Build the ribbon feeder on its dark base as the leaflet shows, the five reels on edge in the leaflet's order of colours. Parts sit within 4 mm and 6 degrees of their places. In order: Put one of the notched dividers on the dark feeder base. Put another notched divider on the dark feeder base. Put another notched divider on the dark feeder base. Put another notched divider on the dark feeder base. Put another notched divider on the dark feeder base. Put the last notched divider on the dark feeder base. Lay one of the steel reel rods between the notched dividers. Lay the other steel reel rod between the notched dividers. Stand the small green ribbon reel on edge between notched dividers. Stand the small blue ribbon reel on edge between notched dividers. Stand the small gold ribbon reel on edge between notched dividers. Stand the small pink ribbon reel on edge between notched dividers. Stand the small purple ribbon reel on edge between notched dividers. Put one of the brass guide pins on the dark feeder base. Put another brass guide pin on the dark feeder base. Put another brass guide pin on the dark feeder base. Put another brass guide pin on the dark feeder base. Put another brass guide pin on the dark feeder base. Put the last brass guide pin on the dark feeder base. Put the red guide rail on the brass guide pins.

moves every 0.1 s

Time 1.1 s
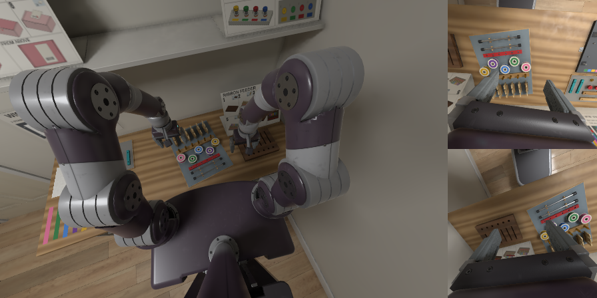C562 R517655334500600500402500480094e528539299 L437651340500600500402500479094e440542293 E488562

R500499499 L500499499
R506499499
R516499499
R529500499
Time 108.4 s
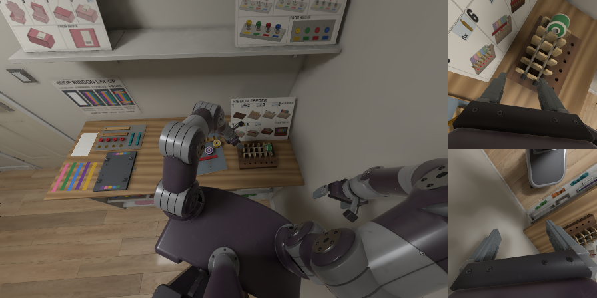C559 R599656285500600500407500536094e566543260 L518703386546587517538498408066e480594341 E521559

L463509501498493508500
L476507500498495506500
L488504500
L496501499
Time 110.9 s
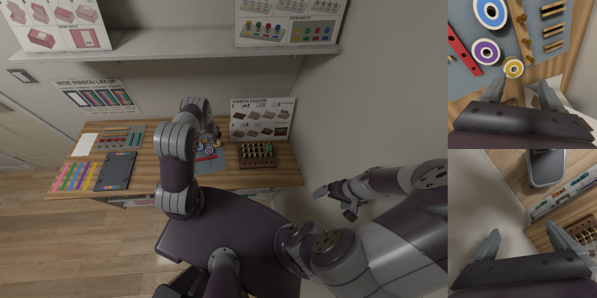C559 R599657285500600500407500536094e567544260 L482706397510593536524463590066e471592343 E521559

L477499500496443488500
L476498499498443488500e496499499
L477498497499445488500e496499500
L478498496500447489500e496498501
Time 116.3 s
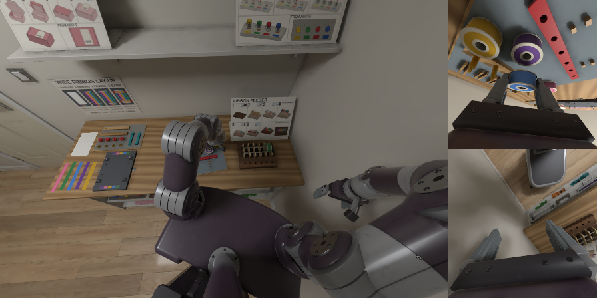C559 R599656285500600500407500536094e566544259 L461713390453582533440498420054e481605339 E521559

L553490492485487488500
L554490491486486485500
L554490491487485482500
L556490492487485480500
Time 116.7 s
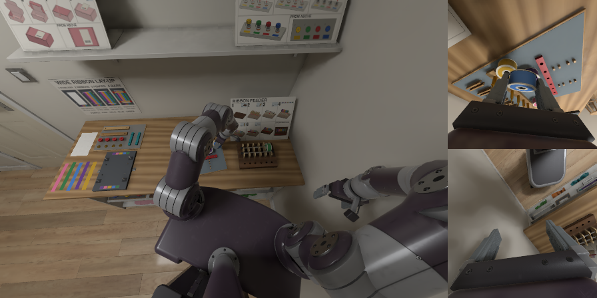C559 R599656285500600500407500536094e565544258 L487708386468595503459489410054e489599344 E521559

L557490493488485478500
L558490494490485475500
L558490494492485473500
L557490495494485473500
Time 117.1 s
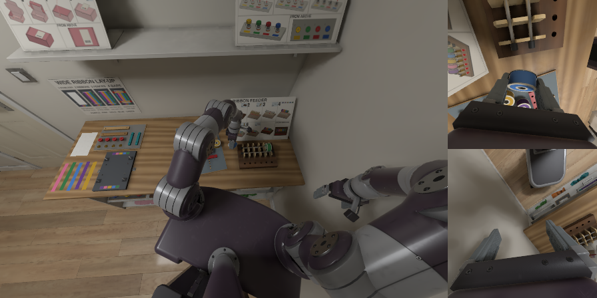C559 R599656285500600500407500536094e565544258 L509705383498599486473486405054e490599346 E521559

L557490496496486472500
L556490497499486471500
L555489499501486471500
L554489499503487472500
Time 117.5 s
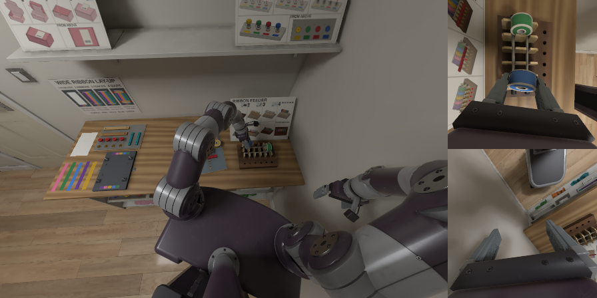C559 R599656285500600500407500536094e565544258 L537700381545588487491490401054e491600345 E521559

L553489500505488472500
L549491500506489474500
L534501500505491481500
L517512500504494489500
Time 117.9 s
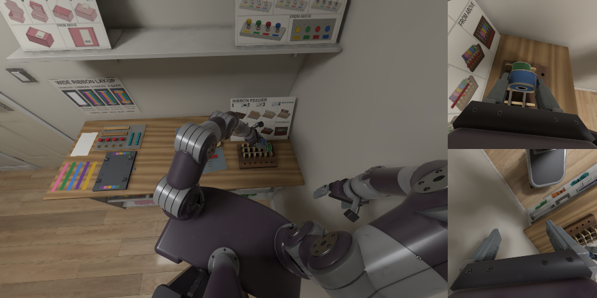C559 R599656285500600500407500536094e565544259 L556697381572570500503498400054e493607340 E521559

L507516500502498494500
L502513500
L499507500
L499502499
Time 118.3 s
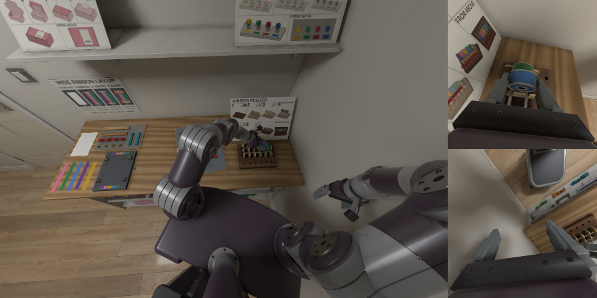C559 R599656285500600500407500536094e565544258 L559704381577564504505499400054e493615339 E521559

hold
hold
L501502499
L502505498
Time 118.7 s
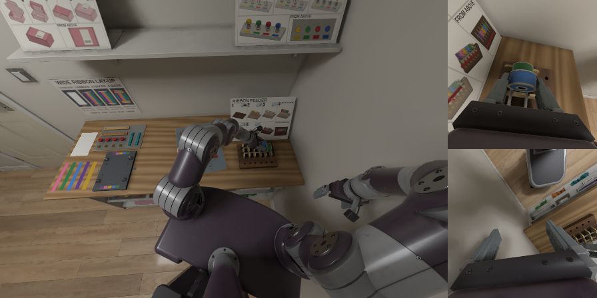C559 R599656285500600500407500536094e565544259 L560704382577564504505500400054e493615339 E521559

L501506498
L499506499
L499507500
L499508500
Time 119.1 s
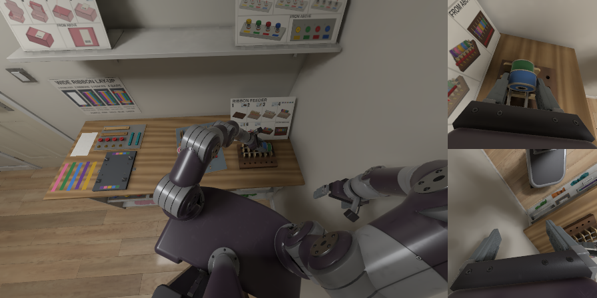C559 R599656285500600500407500536094e565544259 L560708381577564504505499400054e494619339 E521559

L499509499
L499510499
L499505499
hold
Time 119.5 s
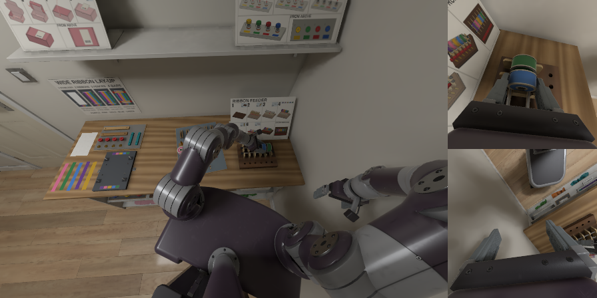C559 R599656285500600500407500536094e565544258 L560712381577564504505499400054e494622339 E521559

hold
L499500499
hold
hold
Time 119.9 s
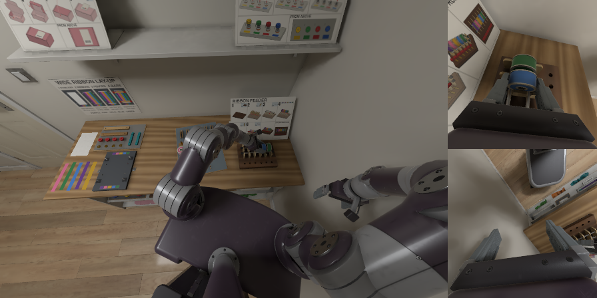C559 R599656285500600500407500536094e565544259 L560712381577564504506500400054e494622339 E521559

L499500499500500500512
hold
hold
hold
L499496500
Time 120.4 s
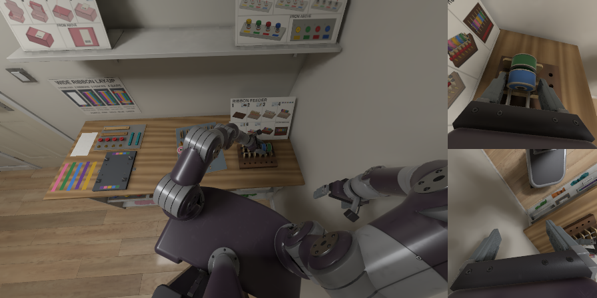C559 R599656285500600500407500536094e565544259 L560712381577564504506499400066e494622339 E521559

L499486500
L499476499
L498467499501500501500
L494465500502501503500
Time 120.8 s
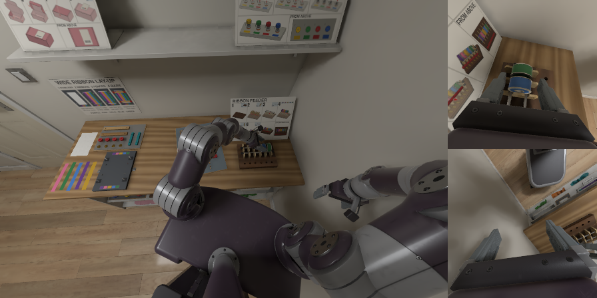C559 R599656285500600500407500536094e565544258 L559701381576565505506501400066e493613339 E521559

L480476503504506512500
L464489506507510521500
L454500508509511525500
L451505509509512527500
